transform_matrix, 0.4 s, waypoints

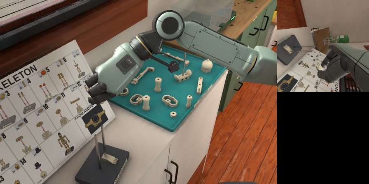R 549 271 216, 68 6 -73, -7 100 2, 4, tips 20 41 148, 21 73 150, 8 54 76, -13 52 67. Camera 165 718 694, 38 -68 -63, -87 -49 0
matrix: -0.725 -0.072 0.685 0.549 -0.042 0.997 0.061 0.271 -0.687 0.016 -0.726 0.216; gripper: 0.004; thumb: 0.020 0.041 0.148; index: 0.021 0.073 0.150; middle: 0.008 0.054 0.076; ring: -0.013 0.052 0.067

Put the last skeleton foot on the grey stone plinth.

matrix: -0.724 -0.103 0.682 0.518 -0.056 0.994 0.090 0.352 -0.688 0.027 -0.726 0.195; gripper: 0.000; thumb: 0.021 0.051 0.145; index: 0.023 0.063 0.147; middle: 0.008 0.054 0.077
